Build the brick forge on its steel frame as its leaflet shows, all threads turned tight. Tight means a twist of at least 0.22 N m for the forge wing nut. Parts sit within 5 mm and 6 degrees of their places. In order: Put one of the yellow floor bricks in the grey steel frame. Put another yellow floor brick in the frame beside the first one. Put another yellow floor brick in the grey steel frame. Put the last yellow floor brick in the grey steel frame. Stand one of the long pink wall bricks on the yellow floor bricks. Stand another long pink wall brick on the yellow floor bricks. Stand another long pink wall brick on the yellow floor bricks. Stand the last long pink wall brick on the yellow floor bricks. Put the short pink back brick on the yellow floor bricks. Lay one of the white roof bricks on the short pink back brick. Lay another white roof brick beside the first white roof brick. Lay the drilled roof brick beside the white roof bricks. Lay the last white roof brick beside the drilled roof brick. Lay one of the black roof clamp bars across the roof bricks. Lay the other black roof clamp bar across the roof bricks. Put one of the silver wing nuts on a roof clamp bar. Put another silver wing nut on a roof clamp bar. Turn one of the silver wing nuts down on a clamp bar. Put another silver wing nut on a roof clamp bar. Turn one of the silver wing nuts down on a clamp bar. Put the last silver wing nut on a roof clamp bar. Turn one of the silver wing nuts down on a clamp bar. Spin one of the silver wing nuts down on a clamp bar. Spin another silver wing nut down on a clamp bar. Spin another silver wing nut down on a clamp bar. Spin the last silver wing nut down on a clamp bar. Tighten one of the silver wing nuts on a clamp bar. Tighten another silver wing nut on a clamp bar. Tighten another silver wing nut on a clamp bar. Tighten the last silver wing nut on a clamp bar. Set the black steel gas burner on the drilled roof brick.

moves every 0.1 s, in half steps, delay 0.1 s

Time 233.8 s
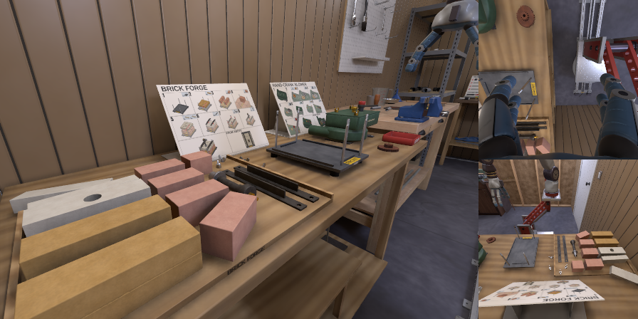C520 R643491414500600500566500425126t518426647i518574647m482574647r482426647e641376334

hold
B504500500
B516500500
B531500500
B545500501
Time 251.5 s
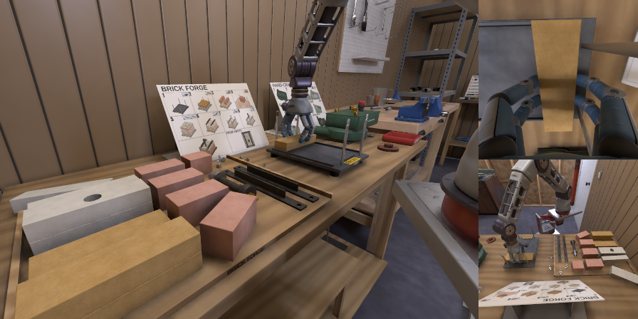C520 R556553457500600501434499575050t518466646i518533646m482532646r482466646e567429384

R497504504
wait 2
R500506500t500515497i500477494m500477494r500523495
Rt500499500i500499500m500499500r500501500
R500502500i500501500m500501500r500499500
R500496500
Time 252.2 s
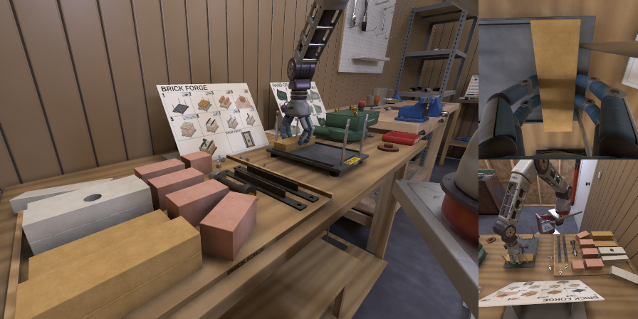C520 R556553457500600501434499575054t518464646i518534646m482533647r482463647e567430384

R500472498t500501500r500501500
R500442498t500500499i500501500m500501500r500501500
R500414500t500496500i500505500m500505500r500496500
R500400500t500492500i500509500m500509500r500492500
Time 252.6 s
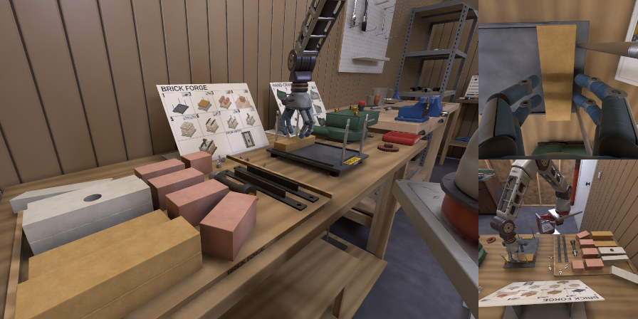C520 R556542457500600501434499575057t518463646i518535646m482535646r482463647e568424380

R500392498t500490501i500511500m500512500r500490500
R497396491t500489500i500512500m500512500r500489500
R481420467t500489500i500512500m500512500r500489500
R464448437t500493500
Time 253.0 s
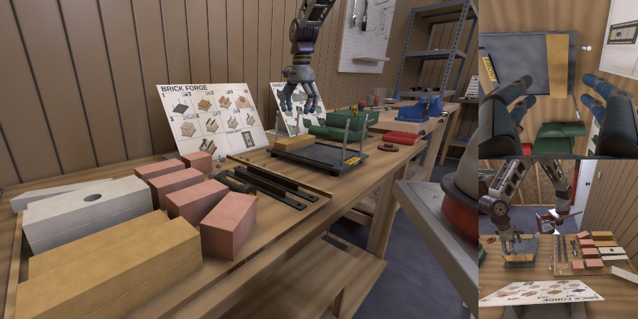C520 R554521454500600502434499575084t518449647i518549647m482549647r482450647e568413370

R450476419
R448494410
R446506406
R447510404
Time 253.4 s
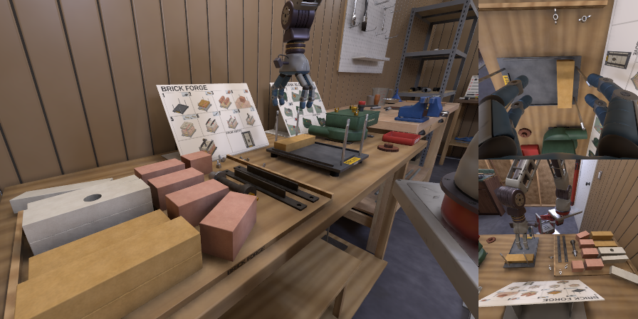C520 R543518435500600502434499575091t518446647i518554647m482553647r482446647e564403357

R444514406
R444516406
R446516408
R446516408
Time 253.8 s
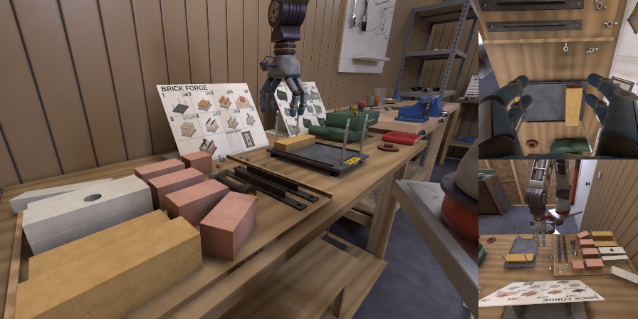C520 R530521415500600502434499575091t518446647i518554647m482554647r482446647e559397346

R446516408
R446516406
R446516406
R444516408
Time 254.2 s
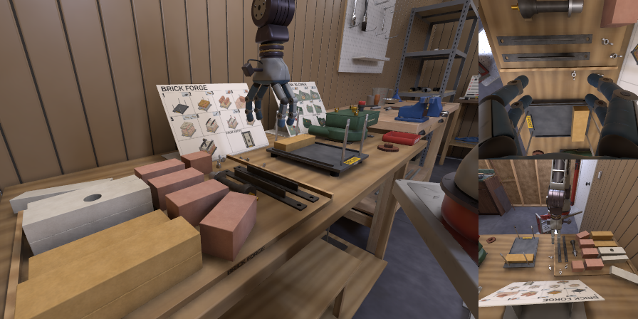C520 R518525394500600502434499575091t518446647i518554647m482554647r482446647e555394337

R444514408
R446514408
R446516406
R446516408
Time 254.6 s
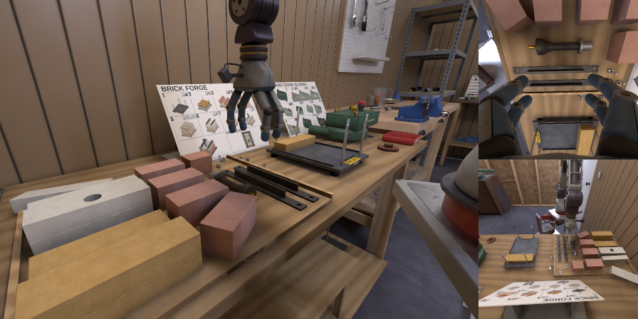C520 R506528374500600502434499575091t518446647i518554647m482554647r482446647e549393329

R446516408
R446516408
R446516408
R446516408
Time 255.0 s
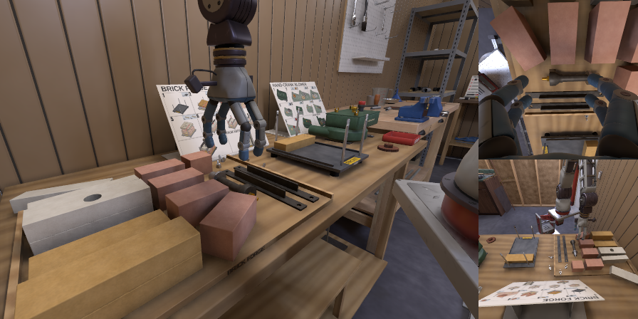C520 R494532353500600502434499575091t518446647i518554647m482554647r482446647e542393321

R444516408
R444514408
R444514408
R446516408
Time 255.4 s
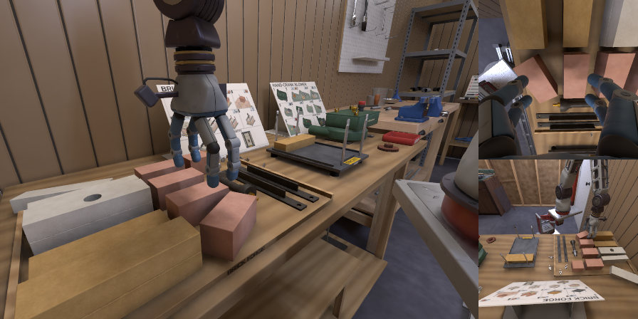C520 R481535333500600502434499575091t518446647i518554647m482554647r482446647e534395313

R446516408
R444514408498500502500
R446516408
R447516412
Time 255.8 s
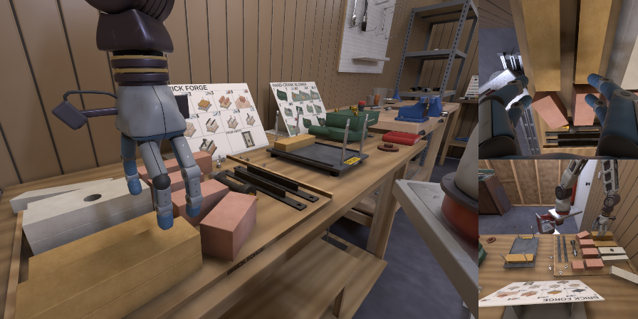C520 R469538312500600501434499575091t518446647i518554647m482554647r482446647e525399304

R457512430
R470508450
R484504475
hold
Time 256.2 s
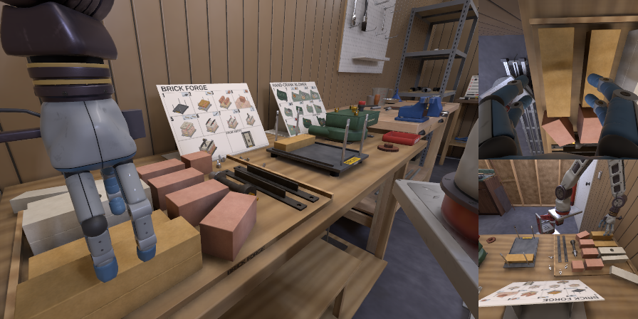C520 R462540301500600501434499575091t518446647i518554647m482554647r482446647e520402298

R500500500498500500500
hold
hold
R505514505t500505500i500498500m500498500r500502500
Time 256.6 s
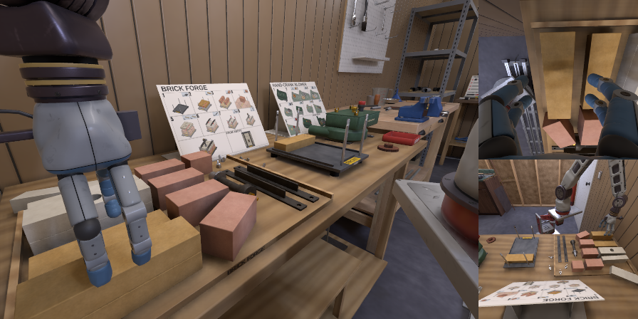C520 R462540301500600500434500575091t518446647i518554647m482554647r482446647e520402299

R509530509502500502500t500508500i500495500m500495500r500505500
R507538507t500511500i500491500m500492500r500508500
R504532503t500509500i500490500m500490500r500510500
R502524502i500489500m500489500r500511500
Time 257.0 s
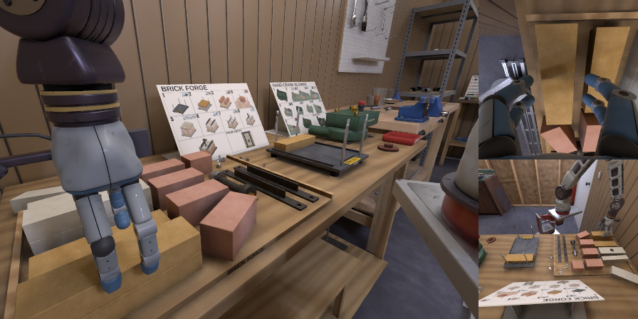C520 R464547302499600501434499575072t518457647i518546647m482546647r482454647e516405299

R500512502t500503500i500489500m500488500r500512500
R500504500t500504500i500488500m500488500r500512500
Rt500506500i500489500m500489500r500511500
R500500500t500509500i500495500m500495500r500499500
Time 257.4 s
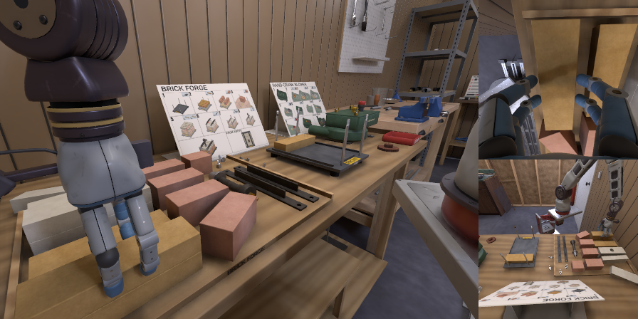C520 R464549302499600501434499575056t518463647i518534647m482534647r482465647e515405299

Rt500505500i500501500m500501500r500499500
Rt500505499i500491498m500491498r500510498
Rt500516496i500474493m500474493r500527493
Rt500527492i500460485m500460485r500539486
Rt500529490i500457482m500457482r500542483
R500496500t500529490
R504472503
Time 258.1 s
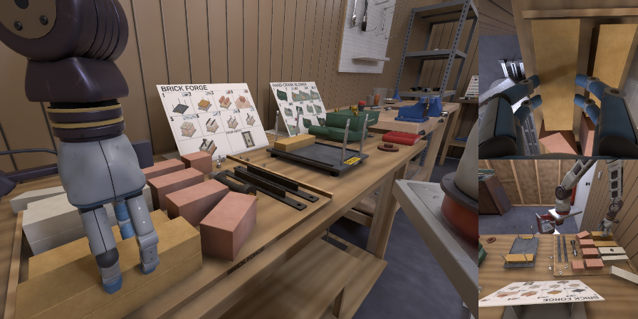C520 R464549302499600501434499575050t518466646i518532646m482532646r482466646e515406299

R510446512
R528440539
R546448566502500502500
R560468583
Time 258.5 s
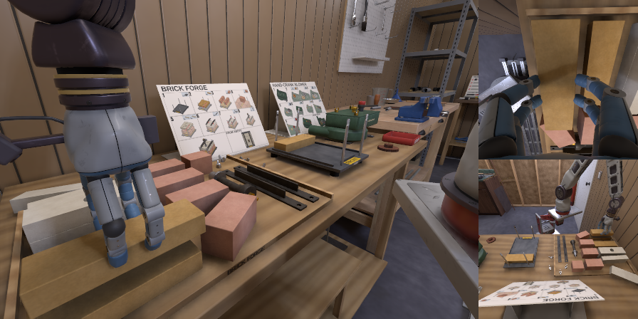C520 R468540308499600501434499575050t518466646i518532646m482532646r482466646e526398303

R563486587504500503500
R562496591
R565494589
R565496589504500503500
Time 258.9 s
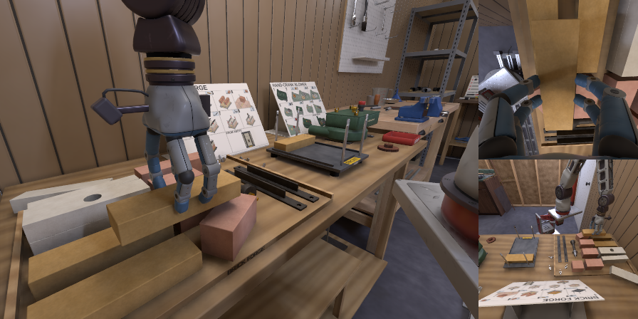C520 R482537328497600502434496575050t518466646i518532646m482532646r482466646e535394312

R565496589
R563496589504500501500
R563496589504500501500
R565496589
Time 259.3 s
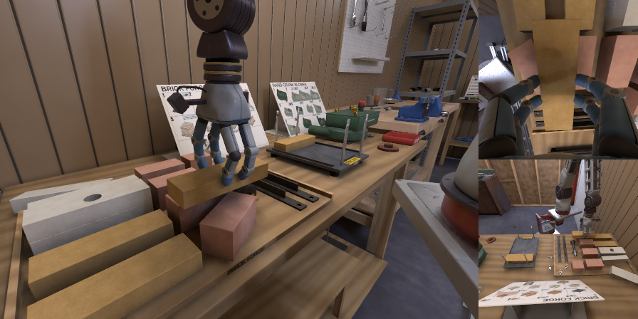C520 R496537347496600504434494575050t518466646i518532646m482532646r482466646e542393321

R564496591502502500500
R562496591
R565496589504500501500
R565496589504500503500
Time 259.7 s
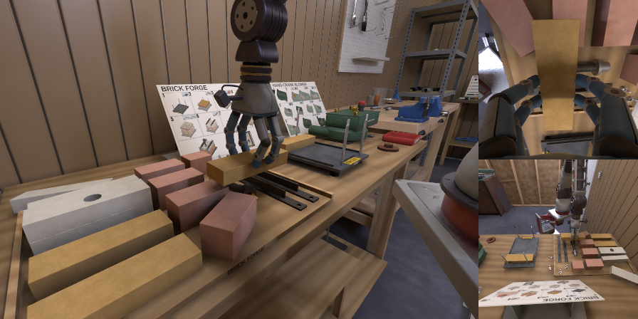C520 R510537367495600505435493575050t518466646i518532646m482532646r482466646e549393330

R562498591504500503500
R562500593504500501500
R562500591504500501500
R564500591
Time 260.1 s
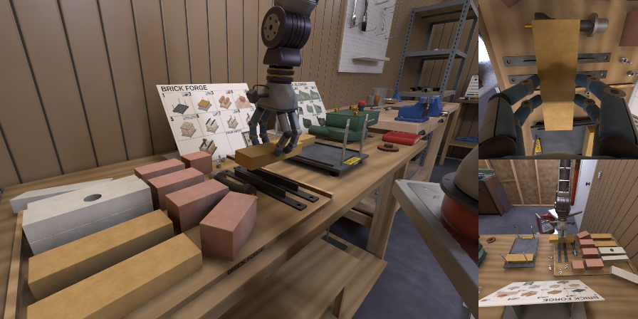C520 R524538387493600507435490575050t518466646i518532646m482532646r482466646e556395340

R564500591504500503500
R562500591
R562500591504500501500
R564500593504500501500
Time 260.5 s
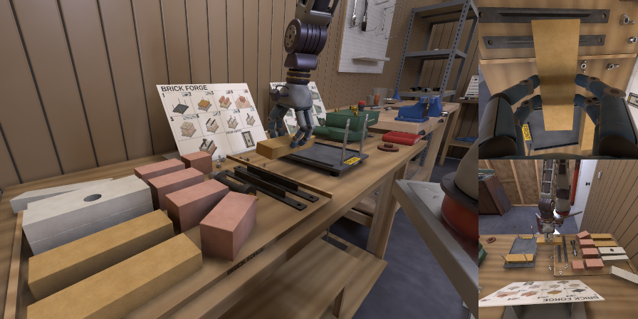C520 R538539406491599509435488575050t518466646i518532646m482532646r482466646e563399351

R564500591504500503500
R564500591
R564498591504500501500
R562498591504502501500
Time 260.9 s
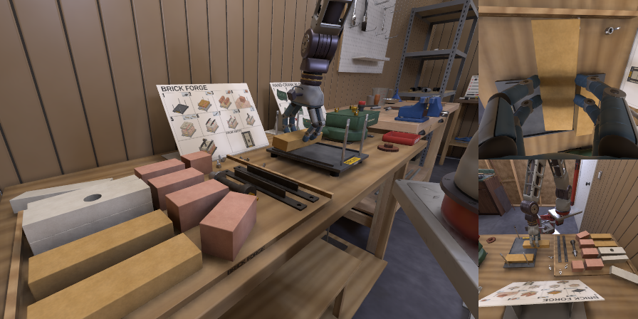C520 R553540427490599510435485575050t518466646i518532646m482532646r482466646e571405361

R561500585504502503500
R550500569
R534498550
R516496527
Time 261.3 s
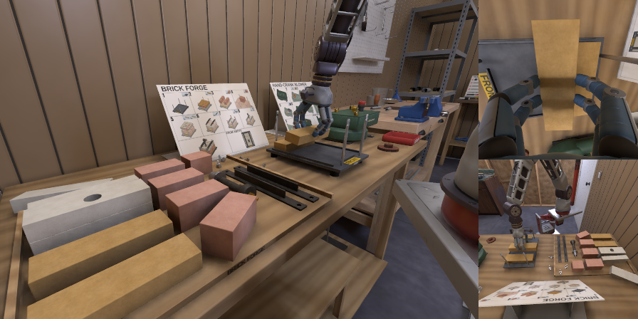C520 R565540443488599512436483575050t518466646i518532646m482532646r482466646e577411369

R507496507502500500500
hold
hold
hold
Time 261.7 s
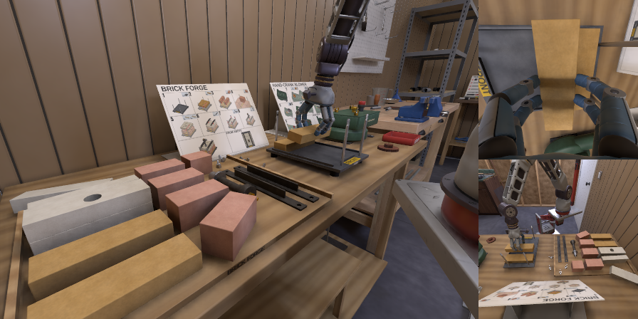C520 R566541445488598513436483575050t518466646i518532646m482532646r482466646e577411370

hold
R503508496506498503500
R505520495509498508500
R505526495507500507500
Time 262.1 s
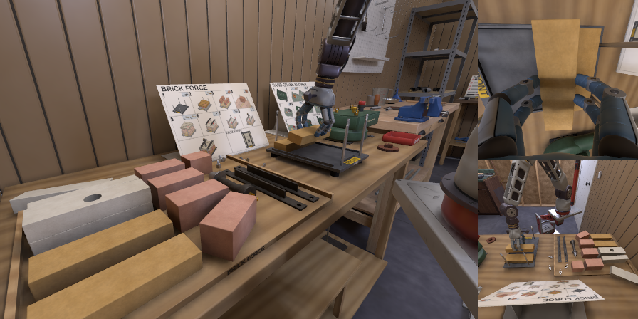C520 R567543445486598516436479573050t518466646i518532646m482532646r482466646e578412370

R503524496
R500522500502500500500
R497518504
R498516502
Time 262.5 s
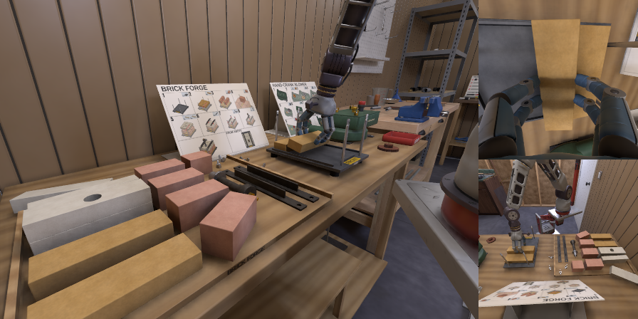C520 R567549445485597518436476573050t518466646i518532646m482532646r482466646e578414373

R500514500
R500508500
hold
hold
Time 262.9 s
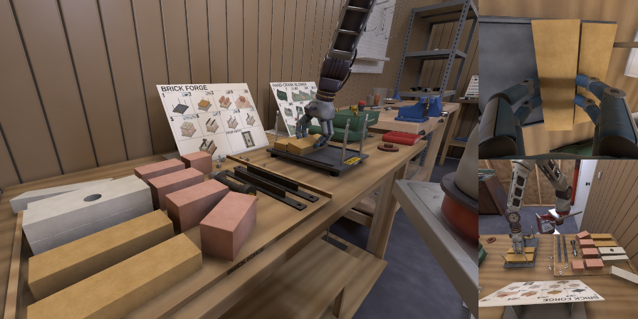C520 R566551445485597518436477573050t518466646i518532646m482532646r482466646e578416374

R500504500t500522494i500467489m500467489r500532490
Rt500508499i500488498m500488498r500512498
R500502500t500499500i500500501m500500501r500500501
R500494500i500501500m500501500r500499500
R495474495t500499500
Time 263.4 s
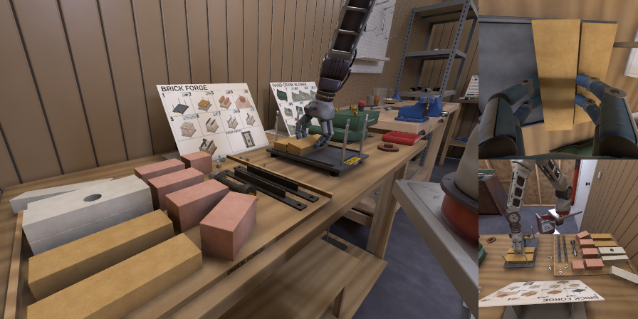C520 R566551445485597518436477573054t518465646i518535647m482535647r482465647e578416374

R486454484t500499500i500499499m500499499r500499500
R466456460498500500500t500496500i500505500m500505500r500496500
R443470438496500497500t500493500i500508500m500508500r500492500
R431486428496500497500m500508500r500494500
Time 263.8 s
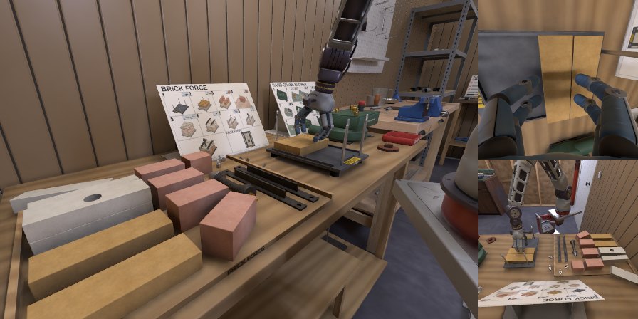C520 R561543439485597517436477573058t518462646i518536647m482536647r482463646e574408366

R429496424496500497500
R429500424496500497500i500502500
R427498423496500497500
R427498423496500497500
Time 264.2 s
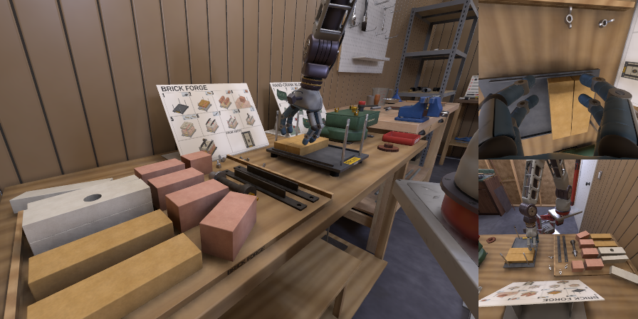C520 R545542423487598515435480574068t518458646i518542647m482542647r482458646e565403357

R429500424496500499500
R429500424496500499500
R429500424496500497500
R427500423496500497500
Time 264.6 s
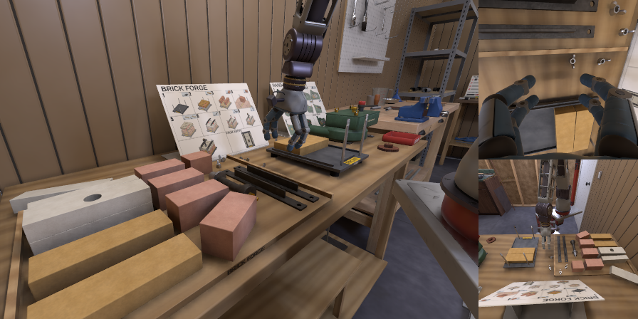C520 R529542406489599513435483574068t518458646i518542647m482542647r482458646e556400349

R427500425494500497500
R429498424
R429498426496498499500
R429498424496498497500
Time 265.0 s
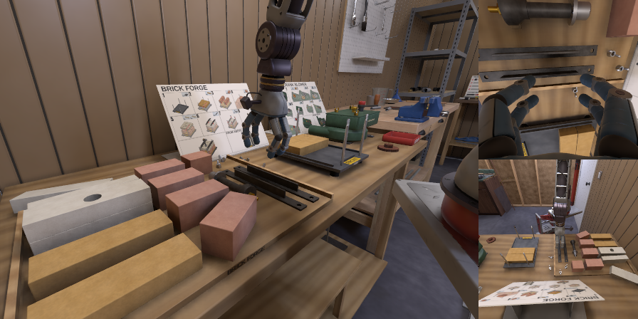C520 R513541389491599511435486575068t518458646i518542647m482542647r482458646e547398341

R429500424496500497500
R429500424496500499500
R427500425494500499500
R427500425494500497500
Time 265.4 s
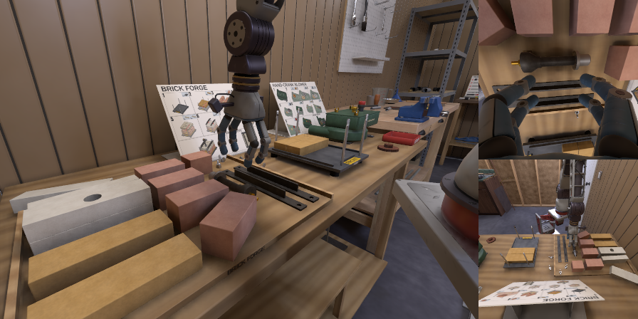C520 R498541372493599508435489575068t518458646i518542647m482542647r482458646e539398333

R429500426496500497500
R429498426496500497500
R427498423
R427500425496500499500
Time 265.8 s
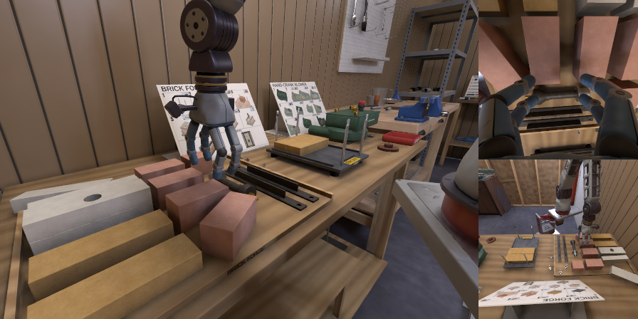C520 R482541356496600506434493575068t518458646i518542647m482543647r482458646e530400324

R429500426496500499500
R427498425496500497500
R427498423496500497500
R427500423494500497500
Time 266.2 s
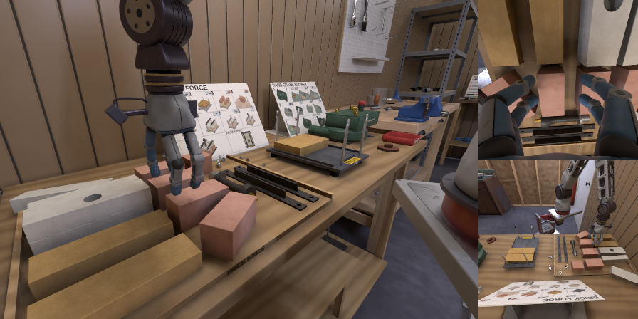C520 R466541339498600504434496575068t518458646i518542647m482543647r482458646e521403316

R429500426
R431508428496500499500
R436516433496500499500
R456530456
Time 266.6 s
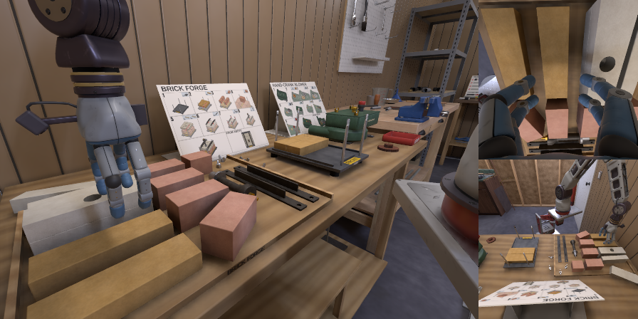C520 R450542322499600501435499576068t518458646i518542647m482543647r482458646e512409309

R483538481
R496526497
R500508500
hold
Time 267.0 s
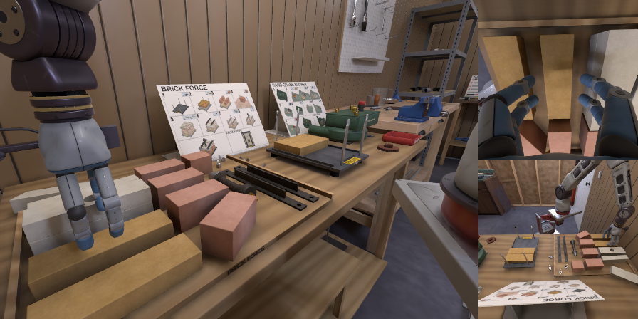C520 R446548318499600500434500576068t518458646i518542647m482543647r482458646e508413308

hold
R507516505500498500500
R513532510
R511540510
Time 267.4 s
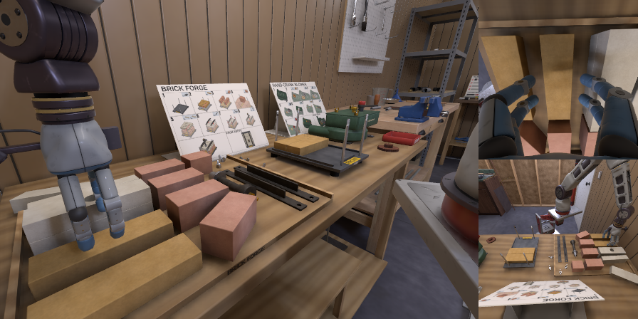C520 R447550319499600500434500575068t518458646i518542647m482543647r482458646e507414309

R505534505
R502526502
R502512502
R500504500
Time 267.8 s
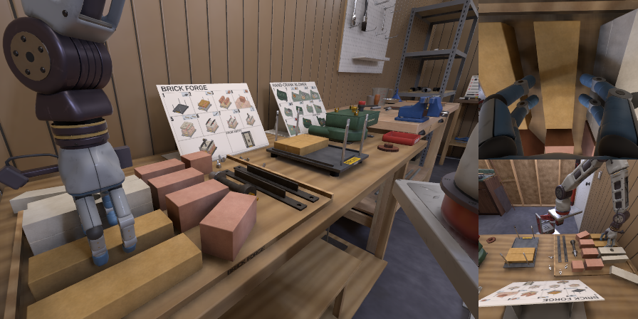C520 R448557320499600500434500575068t518458646i518542647m482543647r482458646e504417310

R500502500
hold
R500500500
Rt500502500i500498500m500498500r500502500
Rt500505500i500495500m500495500r500505500
Rt500509500i500492500m500491500r500509500
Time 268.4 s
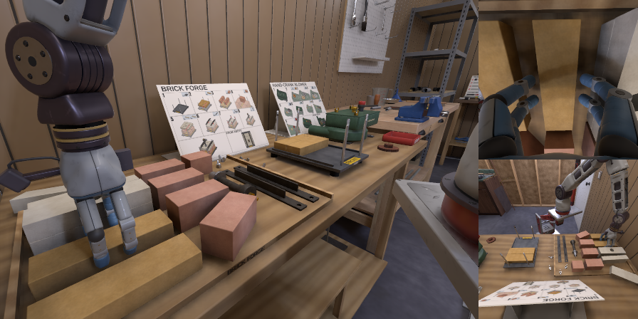C520 R448557320499600500434499575067t518459646i518541647m482542647r482459647e504417310

Rt500510500i500490500m500489500r500511500
Rt500502500i500496500m500496500r500504500
Rt500511497i500483496m500484496r500517496
Rt500522494i500468490m500469490r500532490
Rt500529491i500459484m500460484r500541484
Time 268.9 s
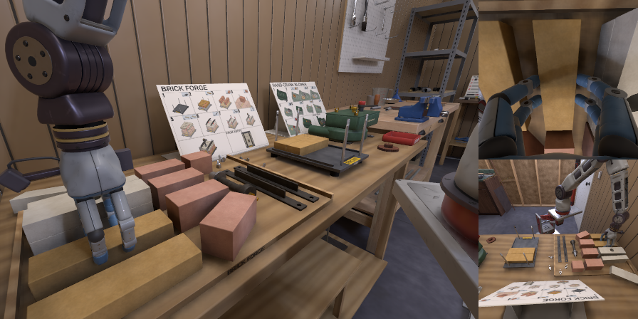C520 R448557320499600500434500575051t518467646i518534646m482533646r482467646e504417310

Rt500528491
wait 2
R500472500
R502442502
R511414508
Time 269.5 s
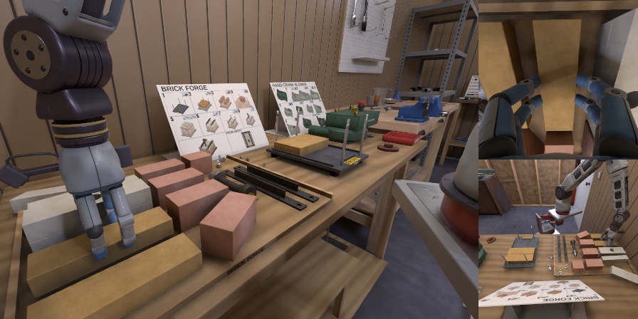C520 R449552320499600500434499575050t518467646i518534646m482533646r482467646e507414310

R523404520
R546424542502500502500
R567458562
R580482570502500500500
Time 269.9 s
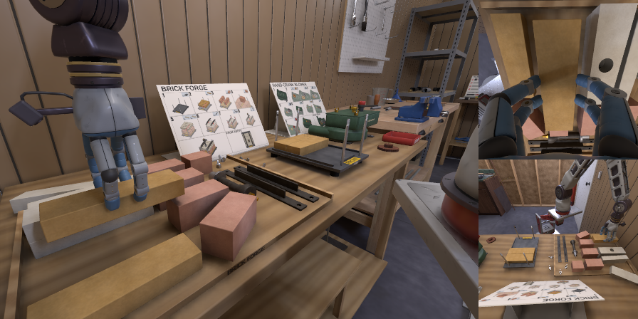C520 R458537329498600501434498575050t518467646i518534646m482533646r482467646e520403312

R580488572
R580490572504500501500
R582490572504500503500
R582490570
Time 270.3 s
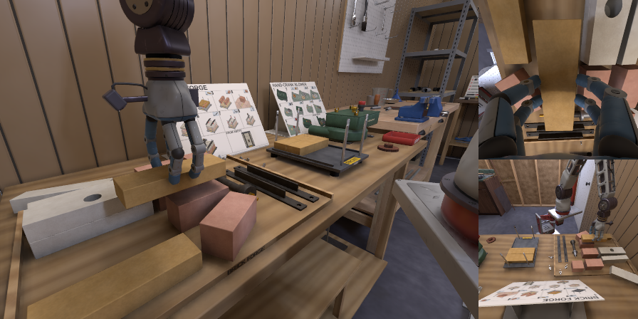C520 R476536345497600502434496575050t518467646i518534646m482533646r482467646e531397319

R580490572502500500500
R580488572504500501500
R580490572
R580490572504500501500
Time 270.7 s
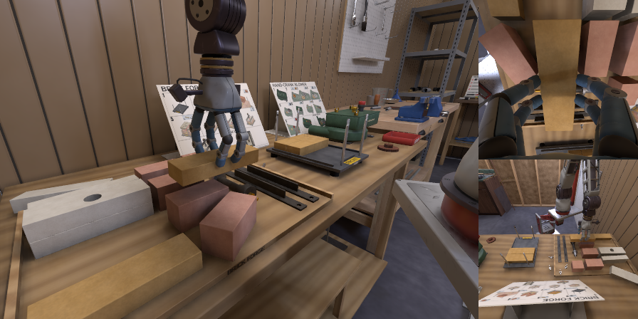C520 R493534360495600504434494575050t518467646i518534646m482533646r482467646e542394325

R580490572
R580488572504500503500
R580490572
R580490572504502501500
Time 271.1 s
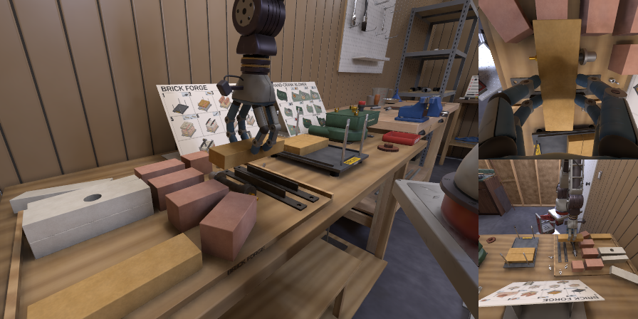C520 R511533376494600506434492575050t518467646i518534646m482533646r482467646e551392331

R580490572
R580488572504500501500
R579488574
R579488574504500503500
